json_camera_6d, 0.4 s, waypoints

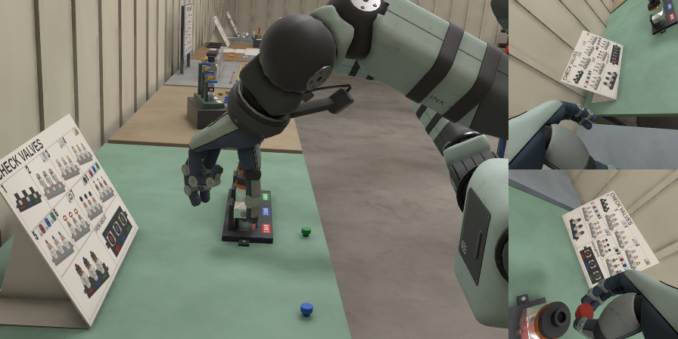R -9 -55 1335, -6 95 29, -89 8 -45, 16, tips 13 25 104, 20 52 106, 6 54 105, -8 36 49. L -33 38 669, -5 96 29, 75 22 -62, 66, tips 13 0 105, 20 -79 106, 5 -78 106, -8 -34 55. Base. Camera 547, 5 -96 -29
{"right": {"position": [-0.009, -0.055, 1.335], "rotation": [0.456, 0.285, -0.843, -0.888, 0.084, -0.452], "gripper": 0.016, "thumb": [0.013, 0.025, 0.104], "index": [0.020, 0.052, 0.106], "middle": [0.006, 0.054, 0.105], "ring": [-0.008, 0.036, 0.049]}, "left": {"position": [-0.033, 0.038, 0.669], "rotation": [0.656, -0.187, 0.731, 0.754, 0.220, -0.619], "gripper": 0.066, "thumb": [0.013, 0.000, 0.105], "index": [0.020, -0.079, 0.106], "middle": [0.005, -0.078, 0.106], "ring": [-0.008, -0.034, 0.055]}, "base": [0.000, 0.000, 0.000]}

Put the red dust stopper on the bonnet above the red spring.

{"right": {"position": [-0.011, -0.046, 1.336], "rotation": [0.464, 0.283, -0.839, -0.884, 0.086, -0.459], "gripper": 0.001, "thumb": [0.014, 0.031, 0.103], "index": [0.019, 0.047, 0.105], "middle": [0.006, 0.052, 0.105], "ring": [-0.008, 0.036, 0.049]}, "left": {"position": [-0.033, 0.038, 0.669], "rotation": [0.656, -0.187, 0.731, 0.754, 0.220, -0.619], "gripper": 0.066, "thumb": [0.013, 0.000, 0.105], "index": [0.020, -0.079, 0.106], "middle": [0.005, -0.078, 0.106], "ring": [-0.008, -0.034, 0.055]}, "base": [0.000, 0.000, 0.000]}
